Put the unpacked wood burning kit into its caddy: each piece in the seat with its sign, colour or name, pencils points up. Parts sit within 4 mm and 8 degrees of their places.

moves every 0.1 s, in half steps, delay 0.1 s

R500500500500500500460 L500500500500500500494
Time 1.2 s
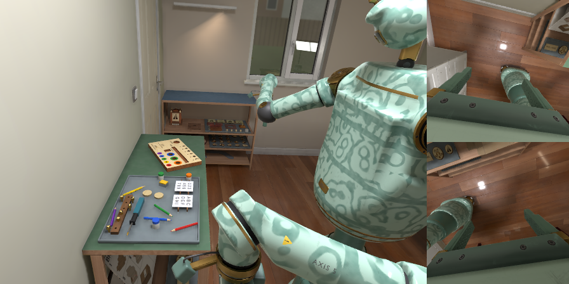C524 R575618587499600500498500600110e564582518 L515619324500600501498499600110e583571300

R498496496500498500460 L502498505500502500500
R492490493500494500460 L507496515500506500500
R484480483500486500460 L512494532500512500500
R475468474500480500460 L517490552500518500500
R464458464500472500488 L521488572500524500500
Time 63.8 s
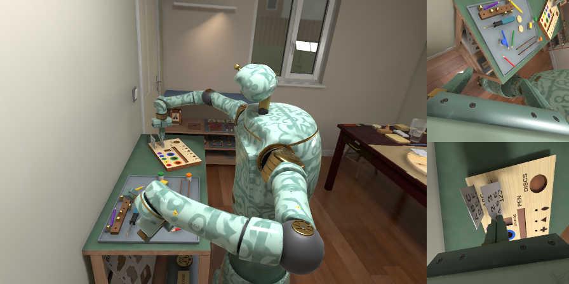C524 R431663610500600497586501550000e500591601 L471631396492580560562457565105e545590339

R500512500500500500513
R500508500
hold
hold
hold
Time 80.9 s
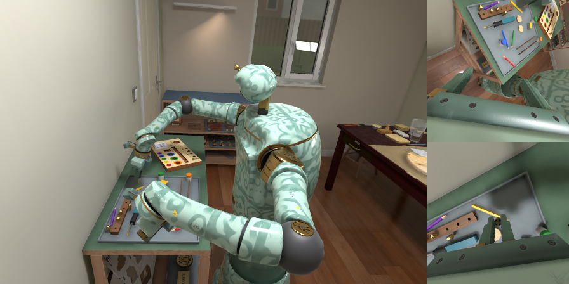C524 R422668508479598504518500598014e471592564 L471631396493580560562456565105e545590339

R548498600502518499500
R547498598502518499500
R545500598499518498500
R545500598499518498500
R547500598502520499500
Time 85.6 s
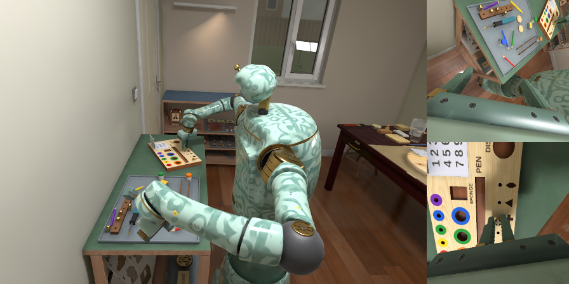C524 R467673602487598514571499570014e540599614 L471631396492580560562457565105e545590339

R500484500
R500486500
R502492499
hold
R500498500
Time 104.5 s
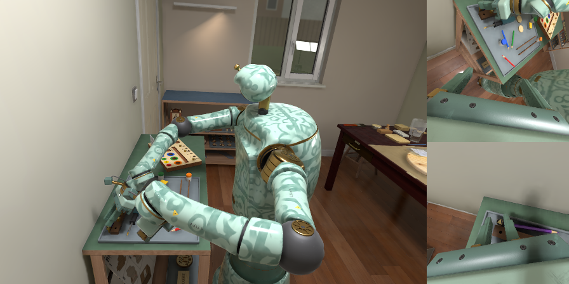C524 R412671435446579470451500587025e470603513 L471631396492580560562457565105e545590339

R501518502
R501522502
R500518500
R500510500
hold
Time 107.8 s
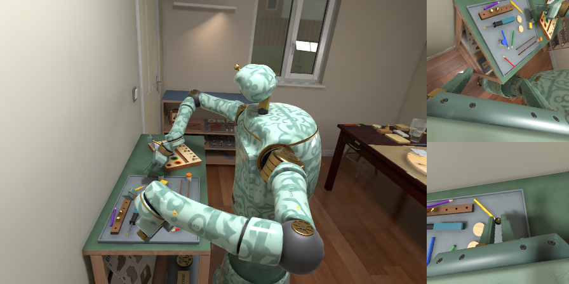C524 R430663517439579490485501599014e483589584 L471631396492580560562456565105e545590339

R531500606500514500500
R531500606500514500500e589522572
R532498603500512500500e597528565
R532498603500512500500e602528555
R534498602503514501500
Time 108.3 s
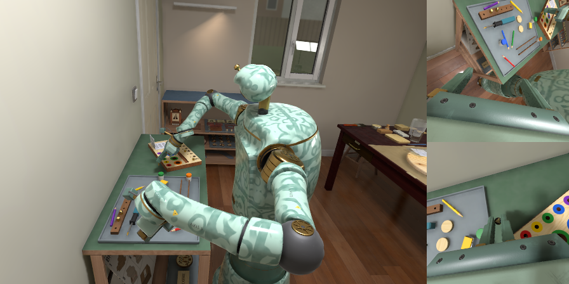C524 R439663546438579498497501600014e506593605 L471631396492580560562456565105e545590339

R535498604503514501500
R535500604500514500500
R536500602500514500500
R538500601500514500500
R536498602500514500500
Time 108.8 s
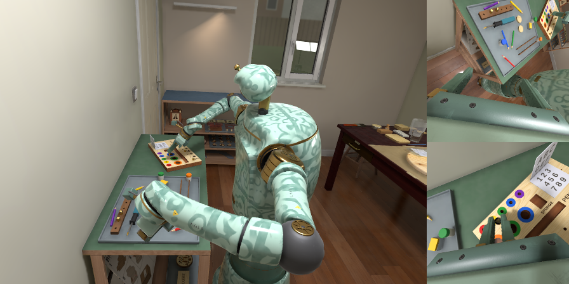C524 R449663574438579506510500600014e536598614 L471631396492580560562457565105e545590339

R536498602502514499500e586512497
R537502597502512499500e576512492
R535506592500512500500e564508490
R529514577500512500500
R522524556500510500500
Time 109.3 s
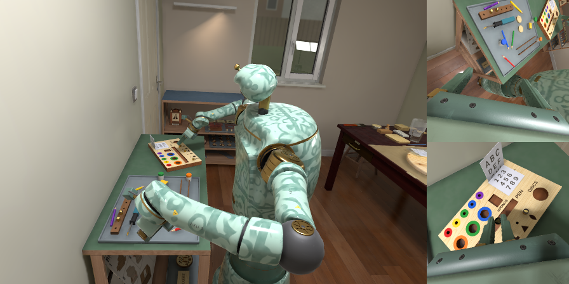C524 R460664604440579514523500597014e561601613 L471631396492580560562457565105e545589339

R513524531
R505520513
R501510504500502500500
hold
hold
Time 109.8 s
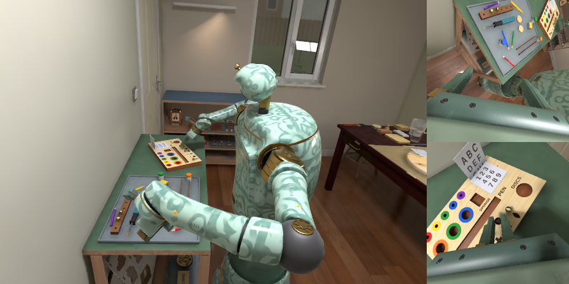C524 R462669610440579516526501596014e562601612 L471631396492580560562457565105e545589339

hold
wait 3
R500504500502500499500
R501508502
R501508502
R500506500
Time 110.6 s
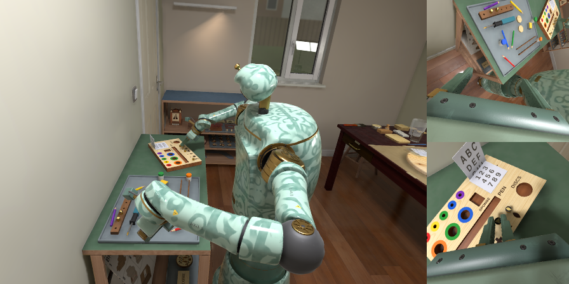C524 R462670610441579517526500596014e561601613 L471631396492580560562457565105e545589339

R500506500
R500506500
hold
hold
hold
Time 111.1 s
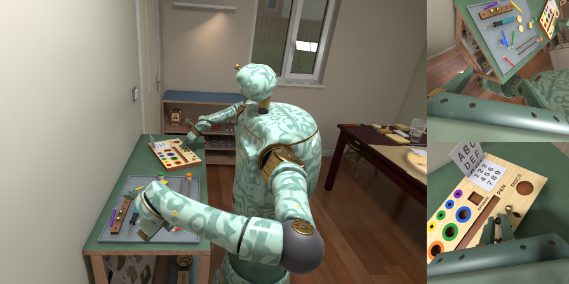C524 R462672610441579517526500596014e560602613 L471631396492580560562457565105e545589339

R502506499
R502512499
R500514500
R500512500500500500508e497510499
R500506500
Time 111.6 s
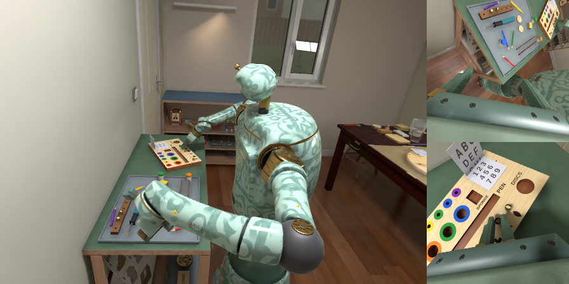C524 R462674610441579517526500596014e559602613 L471631396492580560562457565105e545589339

hold
hold
hold
hold
hold
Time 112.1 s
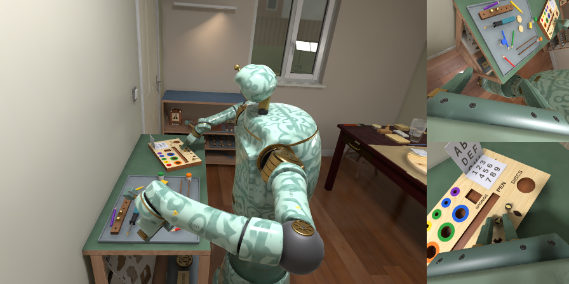C524 R462675610441579517526500596022e559603613 L471631396492580560562457565105e545590339

R500490500
R501478496499502498500
R497474473495506493500
R490476448492510488518
R482482426490514484500
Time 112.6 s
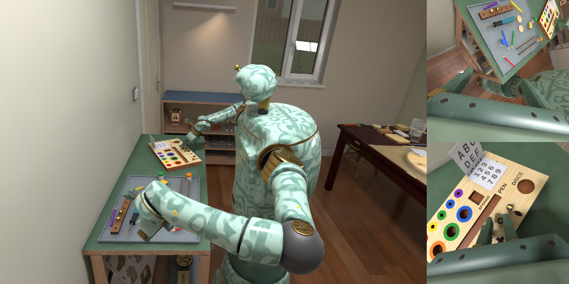C524 R462671607443580517528500596022e559602613 L472631396492580560562457565105e545590339

R478492408489516481500
R477496400488518479500
R479496399488518479500
R479496399489518481500
R479496399489518481500e382476474
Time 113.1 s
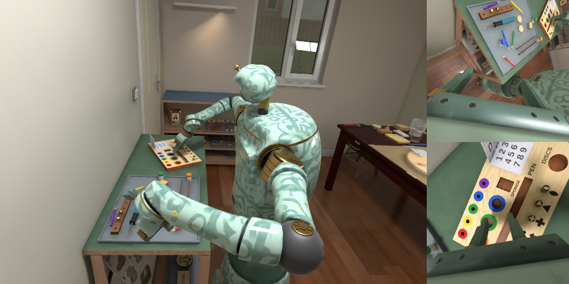C524 R456669583461591515543504590040e534598614 L471631396492580560562457565105e545590339

R479496399486516479500
R479496399486516479500
R481496399486518479500
R479494399489518481500
R480496401489516481500
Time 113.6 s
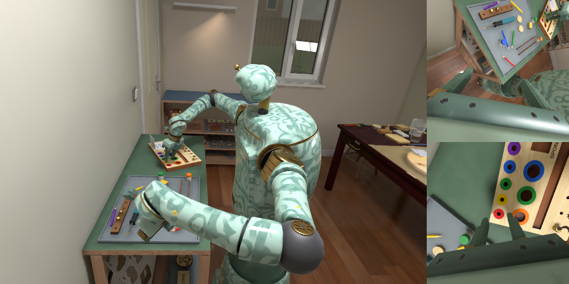C524 R450668555481598509559504581040e503592603 L471631396492580560562457565105e545590339

R480496407487516481500
R485500422488514485500
R488506441492510488500
R493510462494506494500
R497510480497504497500
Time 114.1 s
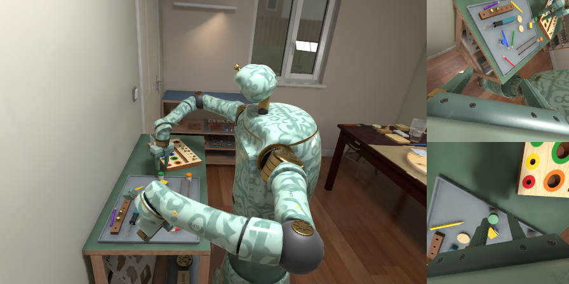C524 R445668532498600502570500571040e485593587 L471631396492580560562457565105e545590339

R500508494
hold
hold
hold
hold
hold
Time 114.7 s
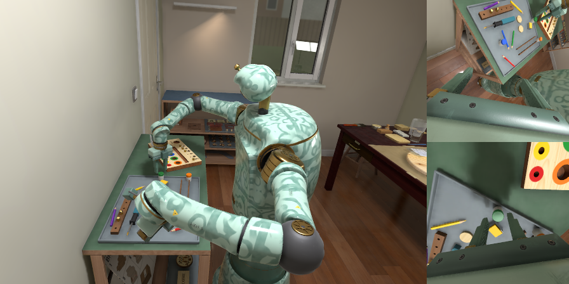C524 R444670529500600500571500570040e484594585 L471631396492580560562457565105e545590339

hold
R500506500e500496500
R502514499
R502520499
R503522501
R500518500497500499500
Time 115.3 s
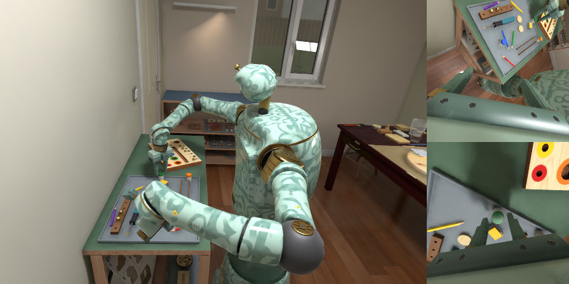C524 R444673529500600501571500570040e483595585 L471631396492580560562457565105e545590339

R500512500
R502504499500500500500
hold
R500500500
R501500502500500500485
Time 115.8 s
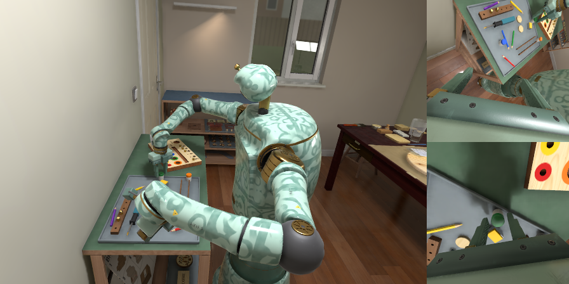C524 R444675529500600500571500570040e483596585 L471631396492580560562457565105e545590339

hold
hold
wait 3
R500492500
R501482502
R504474511
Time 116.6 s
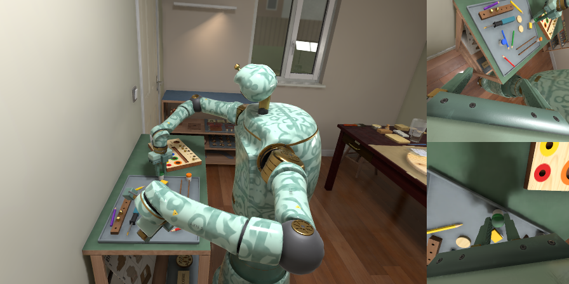C524 R444674529500600500571500570027e483595585 L471631396492580560562457565105e545590339

R507468525
R510472552
R515478578
R519484591
R519486595
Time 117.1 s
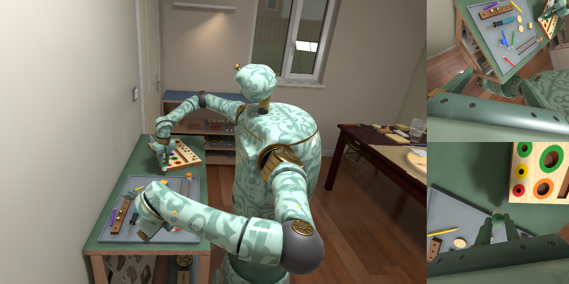C524 R447668543500600499571500570027e491592593 L471631396492580560562456565105e545590339

R520488597
R520488597
R518492593
R517498585
R514508569502500499500
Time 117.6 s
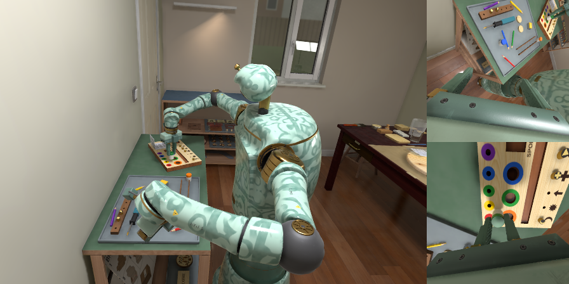C524 R452665569500600499571501570027e509592606 L471631396492580560562457565105e545590339

R511516549
R506520528
R502518512
hold
hold
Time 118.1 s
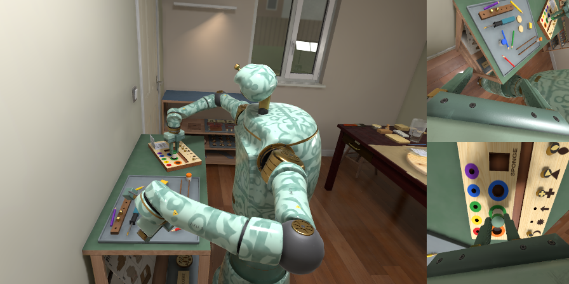C524 R454669578500600500571500570027e516594609 L471631396492580560562457565105e545590339

hold
R502500499
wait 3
R501502497
R501506497
R501506497
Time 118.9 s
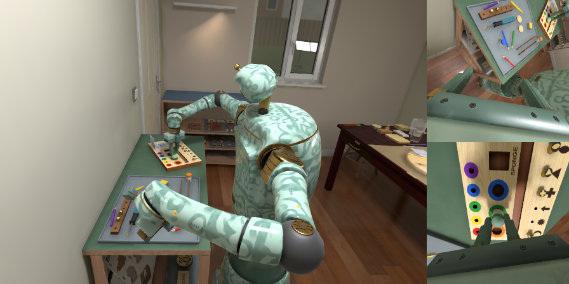C524 R454670578500600500571500570027e516594609 L471631396492580560562457565105e545590339

R500506500
R500506500498500501500
R502506499
R502504499
hold
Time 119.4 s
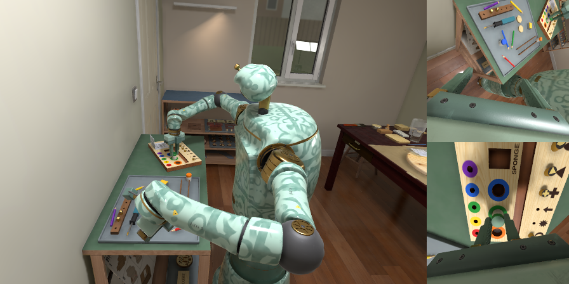C524 R454672578500600499571501570027e516595609 L471631396492580560562457565105e545590339

hold
hold
R500504500
R500510500
R500514500
R500514500500500500508
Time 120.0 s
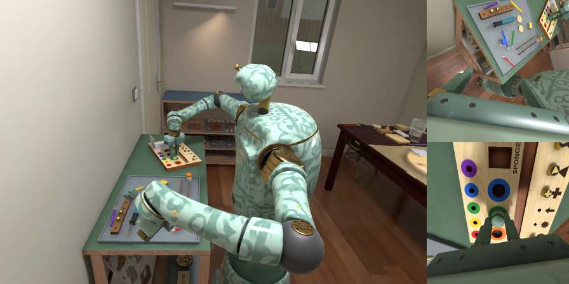C524 R454674578500600499571501570027e515595609 L471631396492580560562457565105e545590339

hold
hold
hold
R503500501
hold
hold
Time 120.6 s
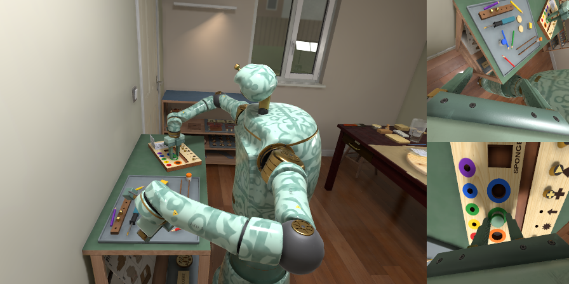C524 R454675578500600499571501570035e515596609 L471631396492580560562457565105e545590339

hold
R500490500
R501478497
R509470484
R520468465500500500505
R531476443
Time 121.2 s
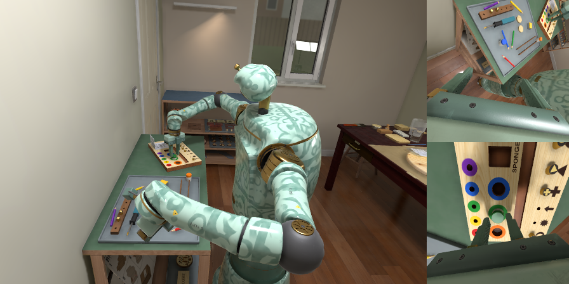C524 R455671576500600499571501570035e516595609 L471631396492580560562457565105e545590339

R540486422
R546492414e478490491
R548494413e469488485
R548496413e464498481
R548498413e455500476
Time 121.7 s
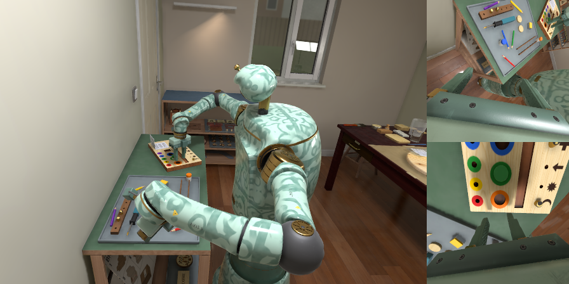C524 R465667556499600500571501570040e512593608 L471631396493580560562457565105e545590339

R545498416
R542498421
R534502435
R527506450
R517510471
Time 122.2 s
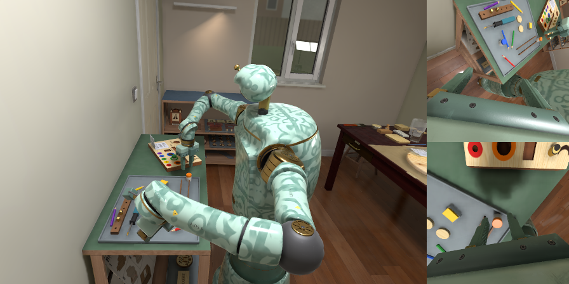C524 R478667533500600500571500570040e497593599 L471631396492580560562457565105e545590339

R510512486
R504508494
hold
hold
hold
hold
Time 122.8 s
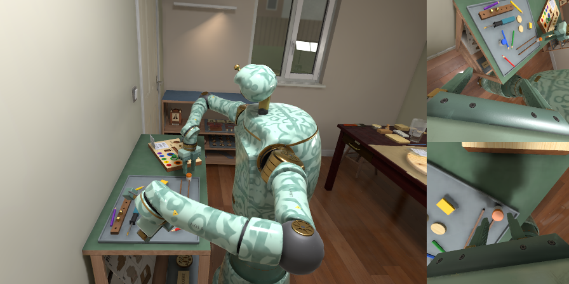C524 R479669530500600500571500570040e495594597 L471631396492580560562457565105e545590339

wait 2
R500506500
R500514500
R500522500
R500524500
R503518501
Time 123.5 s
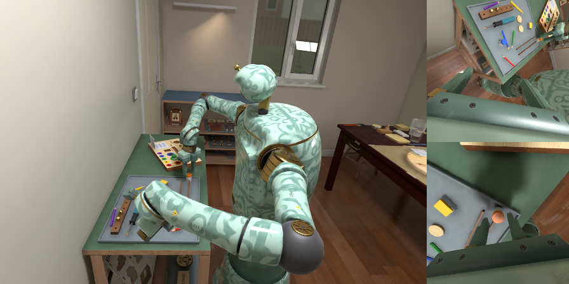C524 R479672530500600500571500570040e495596597 L471631396492580560562457565105e545590339

R500512500
hold
hold
R502498499500500500485
hold
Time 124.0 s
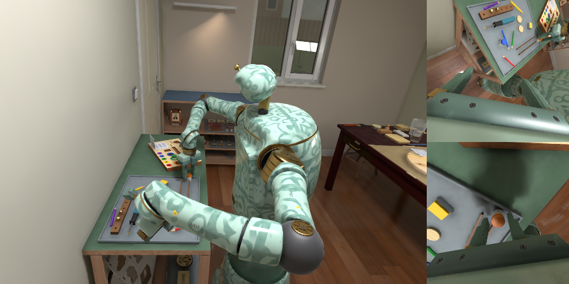C524 R479676530500600500571500570040e494597596 L471631396492580560562457565105e545590339

hold
R500500500
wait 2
R501492502
R501482502
R498474507
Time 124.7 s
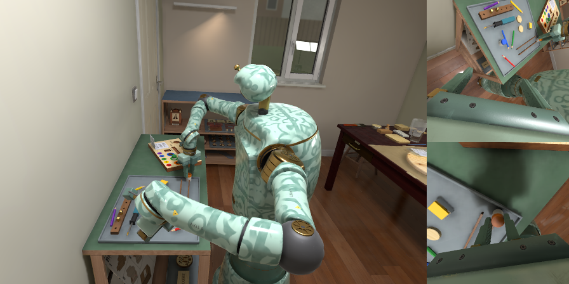C524 R479675530500600500571500570027e495597597 L471631396492580560562457565105e545590339

R491468516
R479474542
R466482567
R460490584502500499500
R457494589
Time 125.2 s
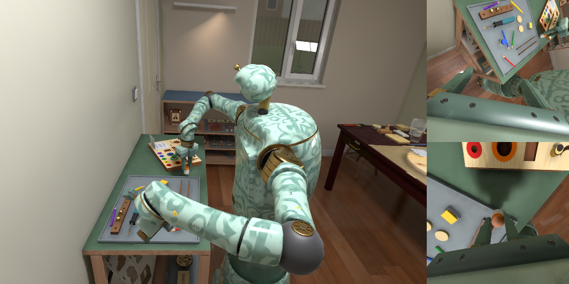C524 R475668539500600499571501570027e503594602 L471631396492580560562456565105e545590339

R456494586
R458496580
R465502570
R474506554
R484510533
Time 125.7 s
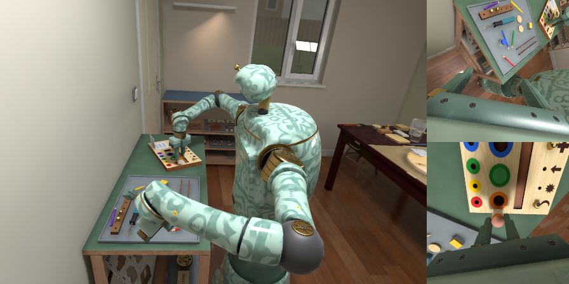C524 R463667561500600499571500570027e514594608 L471631396492580560562457565105e545590339

R493510515
R498506505
hold
R500500500
hold
hold
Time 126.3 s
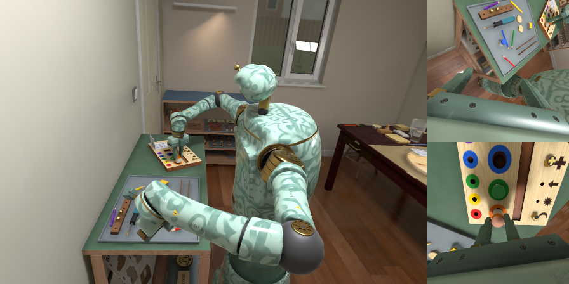C524 R461670566500600500571500570027e515595609 L471631396492580560562457565105e545590339

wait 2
R500500500
R500502500498500501500
R500504500
R500506500
R502508499
R502506499
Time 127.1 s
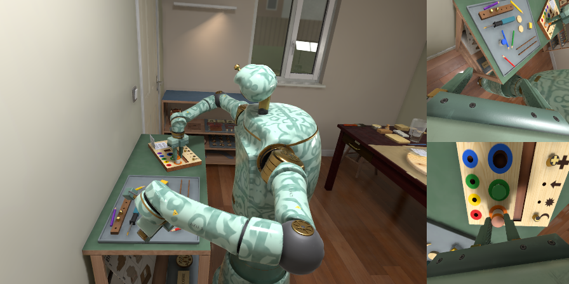C524 R461671566500600499571501570027e515595609 L471631396492580560562457565105e545590339

R500502500
hold
hold
R500506500
R503512501
R503514501
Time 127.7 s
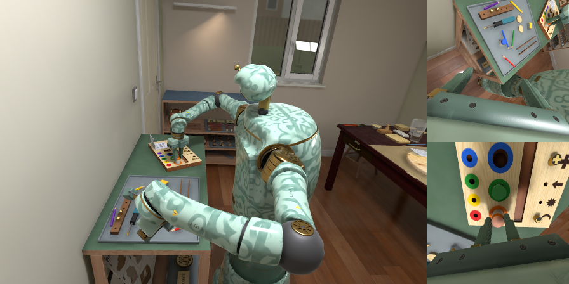C524 R461673566500600499571501570027e514595609 L471631396492580560562457565105e545590339

R500512500500500500508
R500506500
hold
R502500499
hold
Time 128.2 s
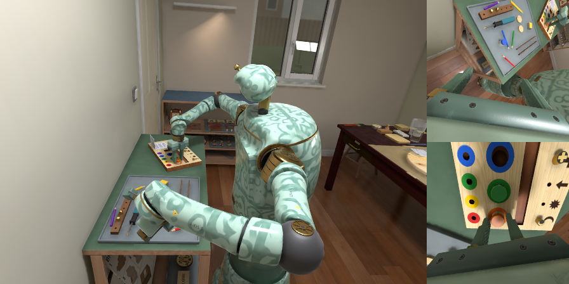C524 R461675566500600499571501570035e514596608 L471631396492580560562457565105e545590339

hold
R500488500
R501476496
R500470475e490484497
R498470448500504500505
R497478420500506500500
